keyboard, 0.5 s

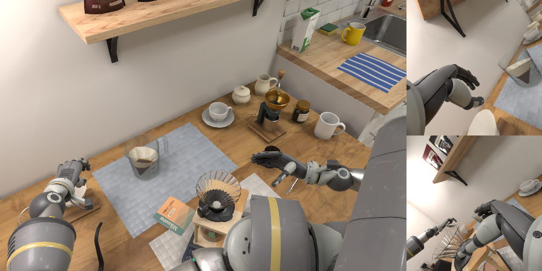R 184 613 459, -92 4 -39, -39 0 92, 81, tips 13 -11 103, 18 89 104, 3 90 105, -10 90 102, -24 88 86. L -335 685 484, -3 88 48, 4 48 -88, 23, tips 12 -21 104, 20 -57 105, 6 -57 105, -8 -33 56, -18 -32 50. Camera 894, 2 72 69, 100 -2 0

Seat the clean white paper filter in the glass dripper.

L> a51 f21 s59 i1 q13 middle -1 -1 0
